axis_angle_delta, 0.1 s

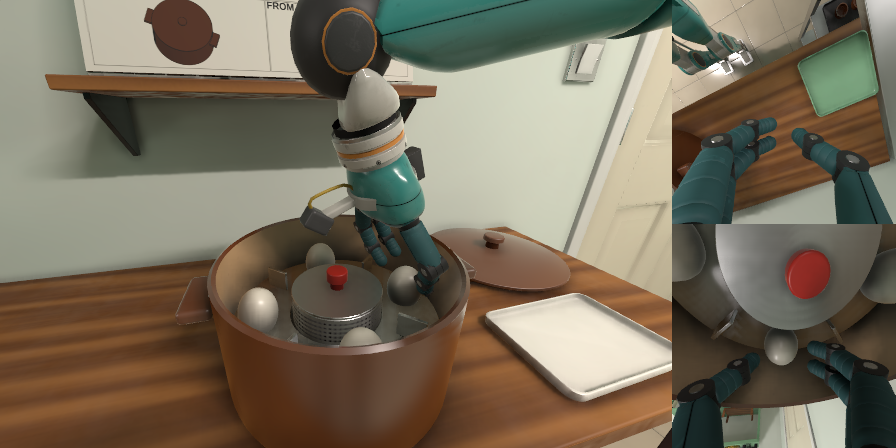R 448 -169 110, 16 -38 -91, 98 20 9, 52, tips 0 -35 146, 12 33 146, -12 34 146. L 389 322 208, 0 -1 -100, 47 88 -1, 16, tips 0 17 146, 12 -16 147, -12 -16 146. Base. Head -14 22. Camera 198 -23 275, 90 -23 -37, -24 -97 0

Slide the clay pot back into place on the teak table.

right position: 0.4 -0.2 2.6; rotation: 0.29 -0.33 -0.90 4.3; gripper: 8.9; thumb: 0.0 -2.1 0.0; index: 0.0 2.2 0.0; middle: 0.0 2.1 0.0
left position: 0.0 0.0 0.0; thumb: 0.0 0.0 0.0; index: 0.0 0.0 0.0; middle: 0.0 0.0 0.0
base: 0.0 0.0 0.0
head: 0.1 0.0
